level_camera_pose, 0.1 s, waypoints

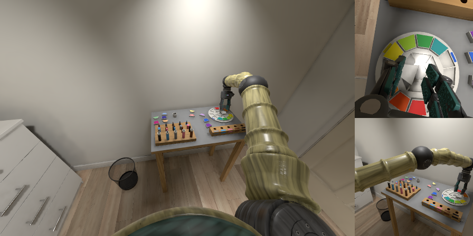R 422 589 885, -1 93 -38, -100 -1 1, 44. Camera 666, 0 62 78, 100 0 0
R606647471499593462400499501044

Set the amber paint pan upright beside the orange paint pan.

R606648473496593462400499508044
